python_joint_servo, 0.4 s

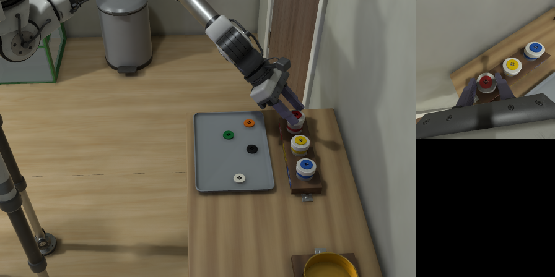R joints -23 102 103 100 115 39 -50, 816 -341 73, 51 -52 -69, -71 -70 0, 42. Torso joints 565. Base. Camera 238 -1142 975, 28 64 -72, 92 -40 0
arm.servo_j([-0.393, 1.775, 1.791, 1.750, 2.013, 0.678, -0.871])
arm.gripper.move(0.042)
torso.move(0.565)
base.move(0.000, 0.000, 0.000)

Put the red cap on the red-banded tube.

arm.servo_j([-0.392, 1.768, 1.795, 1.746, 2.022, 0.675, -0.872])
arm.gripper.move(0.031)
